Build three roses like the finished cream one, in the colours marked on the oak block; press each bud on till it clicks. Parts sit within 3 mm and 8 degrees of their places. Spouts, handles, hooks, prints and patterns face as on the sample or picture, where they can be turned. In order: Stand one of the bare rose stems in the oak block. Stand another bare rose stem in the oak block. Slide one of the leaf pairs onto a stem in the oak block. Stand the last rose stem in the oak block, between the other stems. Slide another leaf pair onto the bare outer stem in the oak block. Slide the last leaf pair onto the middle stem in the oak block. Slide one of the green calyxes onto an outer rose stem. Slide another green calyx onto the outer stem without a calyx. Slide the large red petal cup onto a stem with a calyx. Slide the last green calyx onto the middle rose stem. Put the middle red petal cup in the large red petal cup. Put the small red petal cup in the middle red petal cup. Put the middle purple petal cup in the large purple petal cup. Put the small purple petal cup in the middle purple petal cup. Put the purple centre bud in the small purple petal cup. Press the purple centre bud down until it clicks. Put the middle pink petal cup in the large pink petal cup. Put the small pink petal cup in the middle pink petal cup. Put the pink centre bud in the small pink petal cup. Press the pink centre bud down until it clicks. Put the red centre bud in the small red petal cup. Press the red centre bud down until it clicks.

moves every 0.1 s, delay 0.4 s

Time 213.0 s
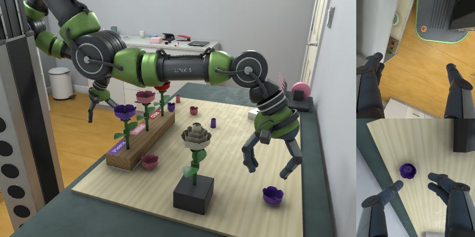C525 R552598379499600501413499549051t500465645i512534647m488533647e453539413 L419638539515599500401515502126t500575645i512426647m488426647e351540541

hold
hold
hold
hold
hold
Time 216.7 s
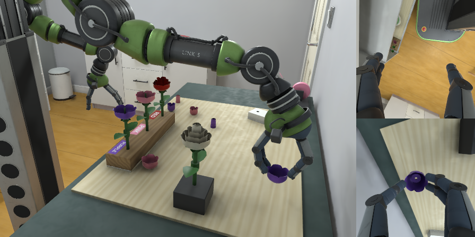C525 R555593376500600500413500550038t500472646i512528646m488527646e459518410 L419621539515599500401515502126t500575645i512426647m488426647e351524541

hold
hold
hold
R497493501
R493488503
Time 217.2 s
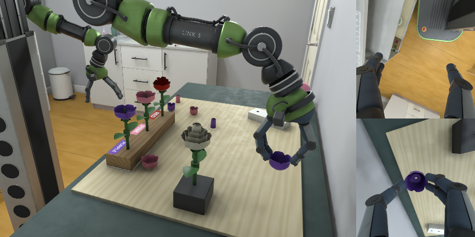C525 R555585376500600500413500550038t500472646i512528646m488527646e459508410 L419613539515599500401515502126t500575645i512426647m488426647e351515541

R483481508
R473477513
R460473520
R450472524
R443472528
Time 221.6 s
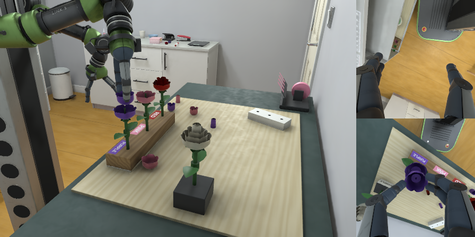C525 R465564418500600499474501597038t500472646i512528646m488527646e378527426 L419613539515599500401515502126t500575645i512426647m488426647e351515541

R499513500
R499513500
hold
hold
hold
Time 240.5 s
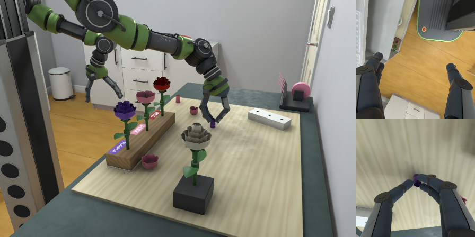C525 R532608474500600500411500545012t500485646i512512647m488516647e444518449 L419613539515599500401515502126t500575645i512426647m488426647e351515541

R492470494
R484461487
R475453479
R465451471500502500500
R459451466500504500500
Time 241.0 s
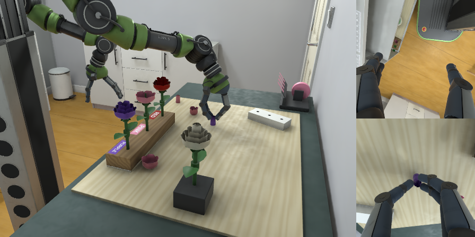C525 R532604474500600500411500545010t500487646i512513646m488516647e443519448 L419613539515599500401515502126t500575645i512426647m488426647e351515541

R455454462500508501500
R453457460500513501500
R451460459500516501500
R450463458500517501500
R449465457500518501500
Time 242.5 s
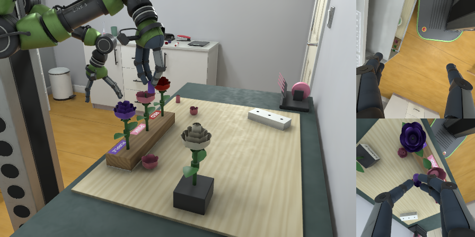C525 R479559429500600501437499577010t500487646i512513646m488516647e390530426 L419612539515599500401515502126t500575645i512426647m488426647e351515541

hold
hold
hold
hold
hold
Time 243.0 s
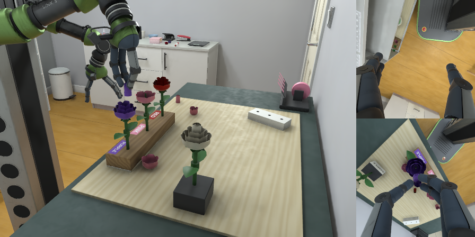C525 R467558419500600500438500578010t500487646i512513646m488516647e374526427 L418612539515599500401515502126t500575645i512426647m488426647e351515541

hold
hold
Rt500503499m500495498
hold
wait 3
R501501500
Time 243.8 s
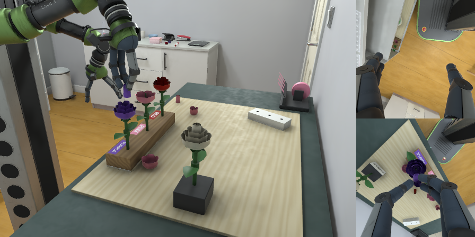C525 R466558419500600500438500578010t500487646i512513646m488516647e373526427 L418612539515599500401515502126t500575645i512426647m488426647e351515541

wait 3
R499503499
R498506498
R495511496
R493514494
R494514495
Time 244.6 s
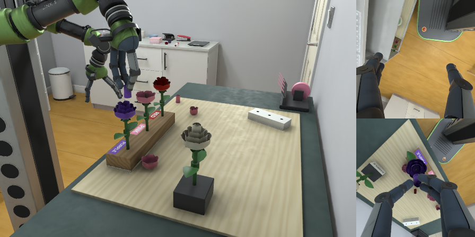C525 R467558419500600500438500578010t500487646i512513646m488515646e373526427 L419612539515599500401515502126t500575645i512426647m488426647e351515541

R496512496
R498510498
R499508499
R500508500
R500507501
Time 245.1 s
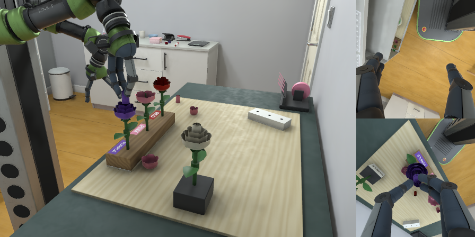C525 R465562417500600500438500578010t500487646i512513646m488515646e370525427 L418612539515599500401515502126t500575645i512426647m488426647e351515541

R500505501
hold
hold
hold
R501501500t500503499i500499500m500497499
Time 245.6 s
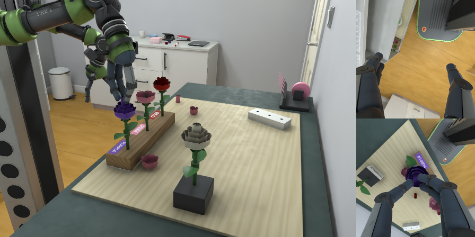C525 R464566417500600500438500578010t500487646i512513646m488515646e369525427 L419612539515599500401515502126t500575645i512426647m488426647e351515541

R501502500t500501500m500499500
Rt500499500i500501500m500501500
Rt500498500i500502500m500502500
R500497500t500496500i500504500m500503500
R500494501i500504500m500503500
R500493501
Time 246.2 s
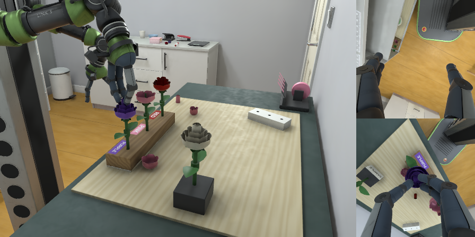C525 R465567417500600500438500578011t500487646i512513646m488516647e369525427 L418612539515599500401515502126t500575645i512426647m488426647e351515541

Rt500506499i500496500m500495500
Rm500495500
R500500500m500495500
Rt500502500i500495500m500495500
Rt500499500i500499500m500498500
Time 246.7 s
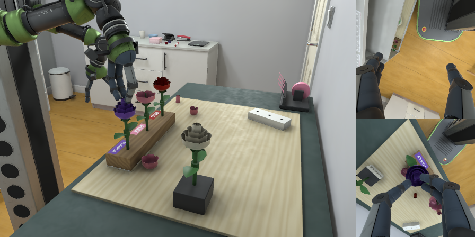C525 R465566417500600500438500578018t500483646i512517646m488519647e369525427 L418612539515599500401515502126t500575645i512426647m488426647e351515541

Rt500504499i500498499m500497499
Rt500505498i500497498m500497498
Ri500497499
Rt500504498
Rt500504498i500497499m500497499
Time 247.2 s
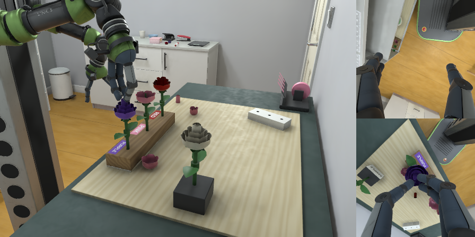C525 R465566417500600500438500578007t500488645i512512646m488513647e369525427 L418612539515599500401515502126t500575645i512426647m488426647e351515541

Rt500505499i500496499
R500502500t500504499m500496499
R500504500
R500506500t500504498i500496498
R500508500t500505498i500495498m500495498
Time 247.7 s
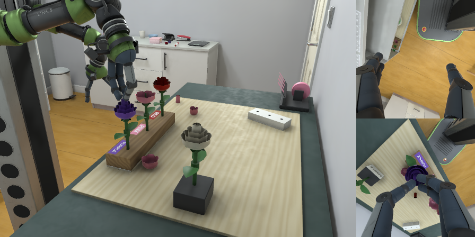C525 R465566417500600500438500578001t500493643i512510646m488511645e369525427 L418612539515599500401515502126t500575645i512426647m488426647e351515541

R500508500
hold
Rt500506498i500494498m500494498
hold
hold
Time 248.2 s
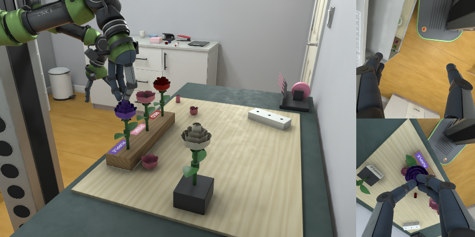C525 R465566417500600500438500578000t500493643i512510646m488511646e369525427 L418612539515599500401515502126t500575645i512426647m488426647e351515541

hold
R499504499
R499501499
R500498499
R500495500
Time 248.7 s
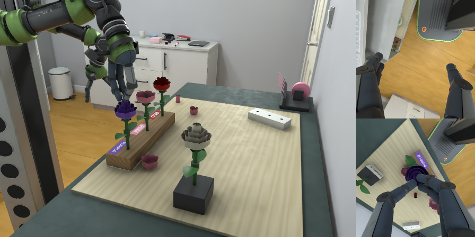C525 R465566418500600500438500578000t500494643i512510646m488512646e369525427 L418613539515599500401515502126t500575645i512426647m488426647e351515541

R500493500t500501499i500498499m500497499
R500492500t500492501i500505500m500504500
R500492500t500486502i500510501m500508501
R500492500t500486502i500510501m500509501
R500493500
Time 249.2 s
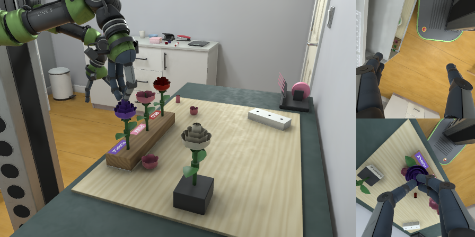C525 R465565417500600500438500578000t500493644i512510646m488511646e369525427 L419612539515599500401515502126t500575645i512426647m488426647e351515541

R500495500
R500497500t500499500
hold
hold
hold
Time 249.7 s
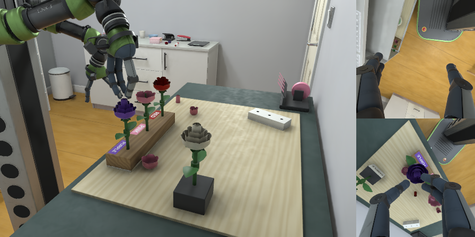C525 R465562417500600500438500578024t500479646i512520647m488520647e370525427 L418612539515599500401515502126t500575645i512426647m488426647e351515541

hold
R502493499501501497500t500499500i500502500m500502500
R505487498502504494500t500490500i500510500m500510500
R509483497505508491500t500487500i500513500m500513500
R512485496508513490500
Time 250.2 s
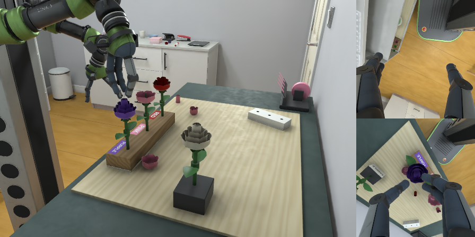C525 R465562417500600500438500578025t500478646i512520647m488520647e370525427 L418612539515599500401515502126t500575645i512426647m488426647e351515541

R514488495510516490500
R515492495511518490500
R514494495511519490500
R514496495512519490500
R514497495512519491500
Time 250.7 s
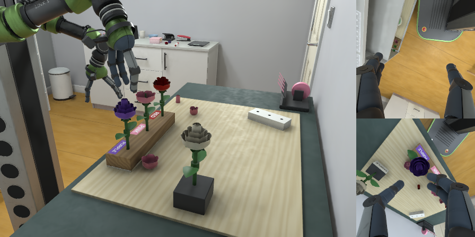C525 R468557417510599506446501584049t500466646i512532647m488532647e370525429 L418612539515599500401515502126t500575645i512426647m488426647e351515541

R513499496512519491500
R513499496512519491500
R513500496513519491500
R513500496513518492500
R512500496513518492500
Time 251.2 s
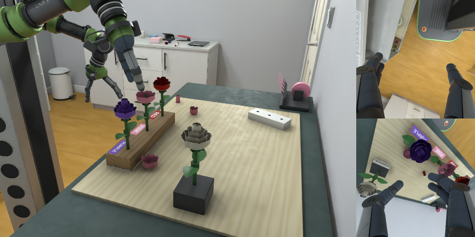C525 R474554415526595517469492595051t500465646i512533647m488534647e372526432 L418612539515599500401515502126t500575645i512426647m488426647e351515541

R512501497513519492500
R512501497513519492500
R512501497514519493500
R511501497514519493500
R511502497514519493500
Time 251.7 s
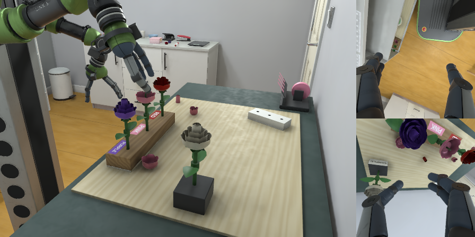C525 R480554413543587524493476597051t500465646i512533647m488534647e374526435 L419612539515599500401515502126t500575645i512426647m488426647e351515541

R510503497513519493500
R510503497514518494500
R510502497514518494500
R510503497514519495500
R509503498514519495500
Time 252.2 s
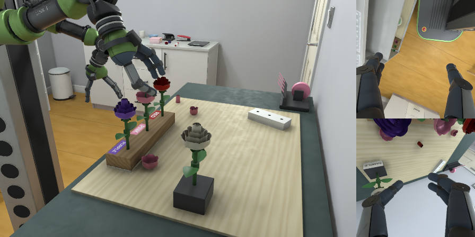C525 R485555412559577526515458589051t500465646i512533647m488534647e375526436 L419612539515599500401515502126t500575645i512426647m488426647e351515541

R508503498514519495500
R508503499515519495500
R508504499515519495500
R507504499515518496500
R507504498515518496500
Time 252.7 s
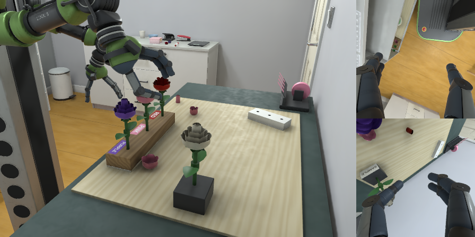C525 R489556411571566523533440573051t500465646i512533647m488534647e376527437 L419612539515599500401515502126t500575645i512426647m488426647e351515541

R506505498515518497500
R506505499515519497500
R506505499515519498500
R505505500515519498500
R505505499515519498500
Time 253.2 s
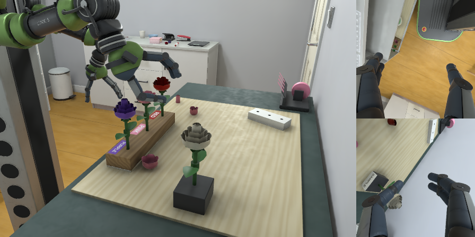C525 R493557410581557516545424548051t500465646i512533647m488534647e376526438 L418612539515599500401515502126t500575645i512426647m488426647e351515541

R504505500515519498500
R503505499515519499500
R503506500515518499500
R502506500515518500500
R502506500515518500500
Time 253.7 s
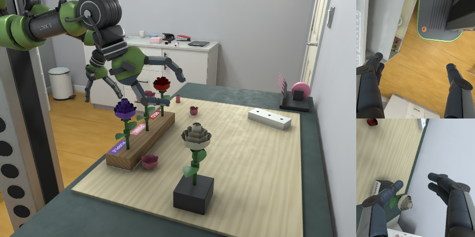C525 R495559410585552505551416517051t500465646i512533647m488534647e376527437 L419612539515599500401515502126t500575645i512426647m488426647e351515541

R501506500515519501500
R501506500515519501500
R500507500515519501500
R500507500515519502500
R499507501515519502500
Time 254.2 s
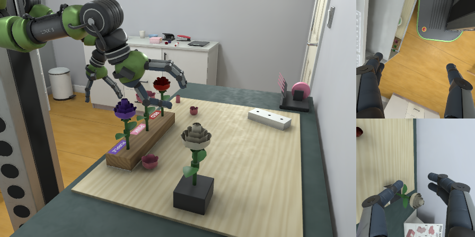C525 R496562409585552493550415485051t500465646i512533647m488534647e376527437 L419612539515599500401515502126t500575645i512426647m488426647e351515541

R499507501515518502500
R498508501515518503500
R498508500515518503500
R497508500515519504500
R497508500515519504500
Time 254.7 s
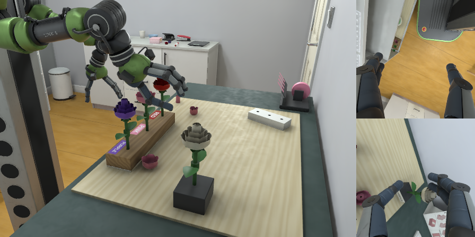C525 R496565409581556481544422455051t500465646i512533647m488534647e377527436 L419612539515599500401515502126t500575645i512426647m488426647e351515541

R497509501515519504500
R496509501515518505500
R496510500515518505500
R495510500515518506500
R495511500514518506500
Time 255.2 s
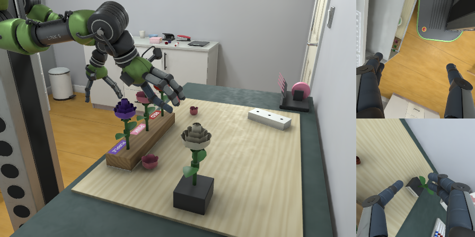C525 R495568409572565474531436429051t500465646i512533647m488534647e378527436 L419612539515599500401515502126t500575645i512426647m488426647e351515541

R495511500514518507500
R495511501514518507500
R495511500514518507500
R495512500514518507500
R495513500514518508500
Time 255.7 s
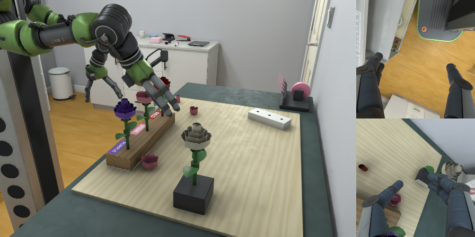C525 R493573409559575471514455412051t500465646i512533647m488534647e380528435 L419612539515599500401515502126t500575645i512426647m488426647e351515541

R495513500513517508500
R496510500510512506500
hold
hold
hold
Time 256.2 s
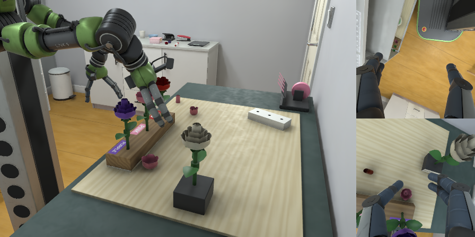C525 R491578409543586474494474404051t500465646i512533647m488534647e384529435 L419612539515599500401515502126t500575645i512426647m488426647e351515541

R500500500500501500500
hold
hold
hold
R498505500504505503500
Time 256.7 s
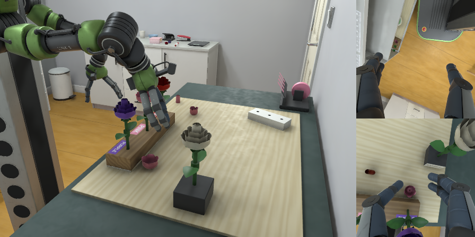C525 R490580409538590477487480403051t500465646i512533647m488534647e386529434 L419612539515599500401515502126t500575645i512426647m488426647e351515541

R496511500509511506500
R496516499512515509500
R496519499513516511500
R497522499513516512500
R497526499513515513500
R499531498513514514500
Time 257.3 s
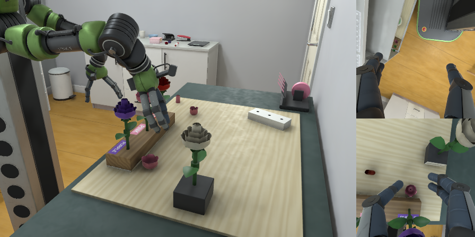C525 R489582409534591478482483403051t500465646i512533647m488534647e386529434 L419612539515599500401515502126t500575645i512426647m488426647e351515541

R501535497512512514500
R502535498510509513500
R503531498507505511500
R502520499504502507500
R501510499502501504500
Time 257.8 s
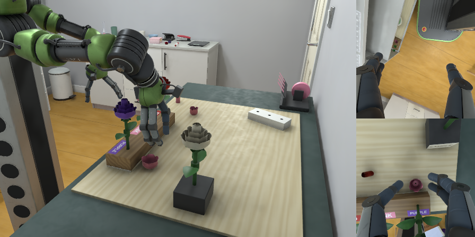C525 R488591409515598490463496407051t500465646i512533647m488534647e394530432 L419612539515599500401515502126t500575645i512426647m488426647e351515541

hold
hold
hold
hold
hold
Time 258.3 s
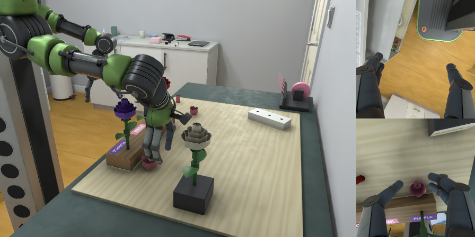C525 R488603408500600500456500410051t500465646i512533647m488534647e404530428 L419612539515599500401515502126t500575645i512426647m488426647e351515541

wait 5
R497501502501500501500
R495502503502500503500
R491503505503500507500
R488503506505500510500
R483504508507500514500
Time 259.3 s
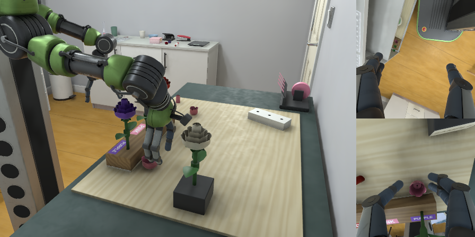C525 R488603408500600500456500410051t500465646i512533647m488534647e404530428 L419612539515599500401515502126t500575645i512426647m488426647e351515541

R481506509508500515500
R485511507506500512500
R490516505503500508500
R495516502
R498512501t500504500i500496500m500496500
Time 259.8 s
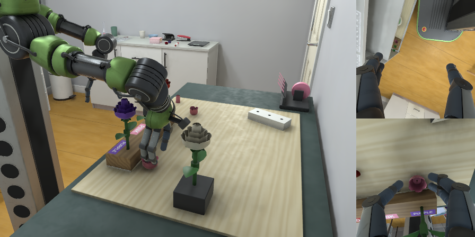C525 R485604411490599505456500410051t500465646i512533647m488534647e406530427 L419612539515599500401515502126t500575645i512426647m488426647e351515541

R499507500t500505500i500495500m500495500
R499504500t500505500i500495500m500495500
R500502500t500505500i500495500m500495500
Rt500505500i500494500m500495500
Rt500501500i500499500m500495500
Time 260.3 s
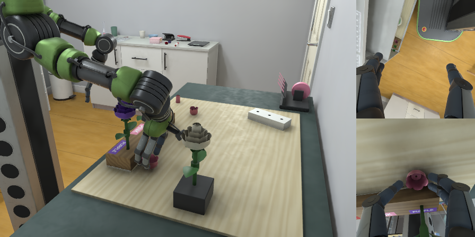C525 R480609412478597510455500410050t500466646i512533647m488533647e409530425 L419612539515599500401515502126t500575645i512426647m488426647e351515541

Rt500502499i500498499m500499499
Rt500506498i500496499m500497499
hold
hold
hold
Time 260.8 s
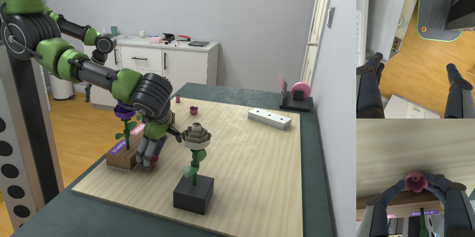C525 R480610412478597510456500410040t500471646i512528647m488526647e410530425 L419612539515599500401515502126t500575645i512426647m488426647e351515541

R498500501
hold
hold
hold
hold
R502499499499500497500
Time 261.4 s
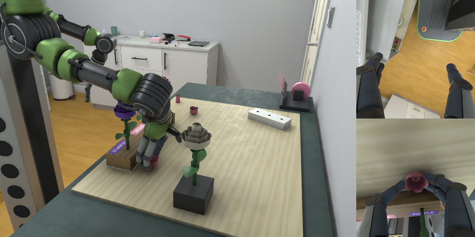C525 R480611413478597510456500410038t500472645i512528647m488527647e410530425 L419612539515599500401515502126t500575645i512426647m488426647e351515541

R506498497498500495500
R509498495496500492500
R512498494495500490500
R512498494495500489500
R513498494495500489500
R512498494495500490500
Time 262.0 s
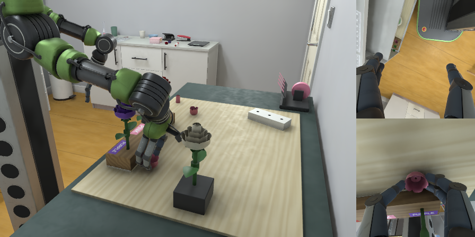C525 R481611412480598509455500410038t500472645i512528647m488527647e409530425 L419612539515599500401515502126t500575645i512426647m488426647e351515541

R510498495496500491500t500503499i500496499m500497499
R506498497497500494500t500501500i500499500m500499500
Rt500499500i500501500m500501500
Rt500498500i500502500m500502500
R500500500t500497500i500504500m500504500
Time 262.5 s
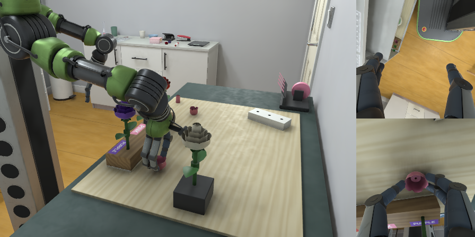C525 R486610410494600503455500410038t500472645i512528647m488527647e406530427 L419612539515599500401515502126t500575645i512426647m488426647e351515541

Rt500496500i500505500m500505500
Rt500496500m500505500
Ri500502500m500503500
hold
hold
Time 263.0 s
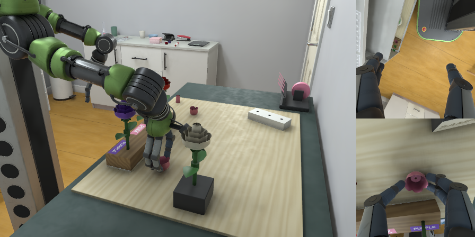C525 R488610409500600500455500410043t500469645i512530647m488529647e405530427 L419612539515599500401515502126t500575645i512426647m488426647e351515541

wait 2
R500500500
R501500500
R503499500
R503498500t500504500i500495500m500496500
Rm500495500
R501500500t500505500i500494500m500495500
R500500500t500505500i500494500m500495500
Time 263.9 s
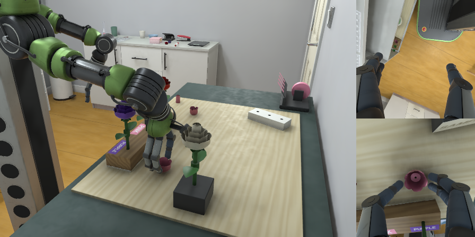C525 R488610409500600500455500410051t500466645i512533647m488533647e405530427 L419612539515599500401515502126t500575645i512426647m488426647e351515541

Rt500504500i500494500m500495500
Rt500499500i500499499m500495500
Rt500502500i500498499m500499500
Rt500506499i500496499m500498499
Rt500506499i500497499m500499499
